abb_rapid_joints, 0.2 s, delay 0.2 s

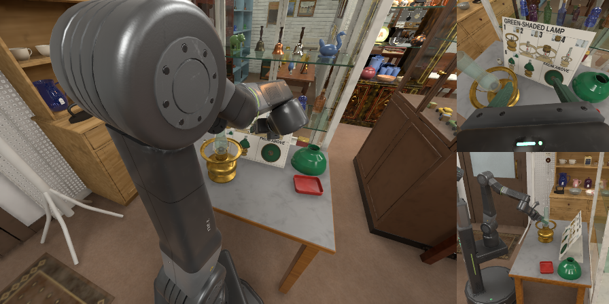R joints 55 11 91 46 44 115, 401 -368 295, 76 -20 -62, -25 -97 0, 85. Torso joints 330. Camera -90 -32 643, 73 -28 -62, -36 -93 0
MoveAbsJ [55.0,10.6,91.2,46.5,44.5,115.1], vmax, fine, tool0;
g_MoveTo 85.3;
Set_torso [330.0];

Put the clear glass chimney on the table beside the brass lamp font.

MoveAbsJ [42.6,2.9,94.5,41.7,45.1,123.5], vmax, fine, tool0;
